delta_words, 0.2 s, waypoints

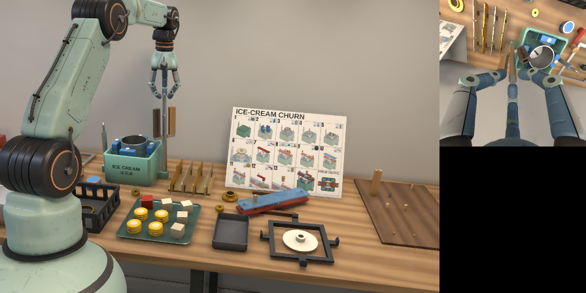R -173 351 1273, -1 100 0, -92 -1 40, 22, tips 0 -20 146, 16 9 146, -16 9 146. Base. Camera 679, 2 39 92, 100 -5 0

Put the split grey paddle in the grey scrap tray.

R right 0 open 8t500497500i504503500m496503500 B500500500
